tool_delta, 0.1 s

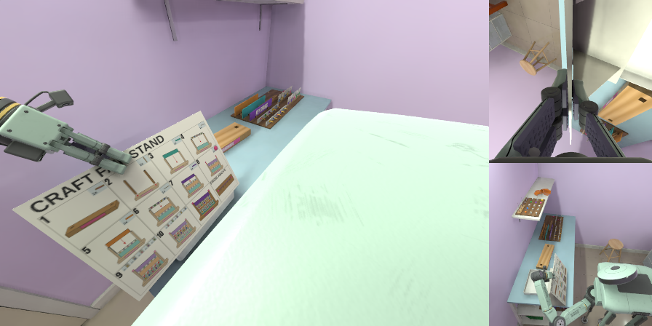R -276 241 265, 63 75 20, -73 49 47, 3. Base. Head -56 42. Camera 545, 0 67 74, 100 0 0

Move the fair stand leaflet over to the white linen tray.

R501501503500501500525 B500500500 E500500
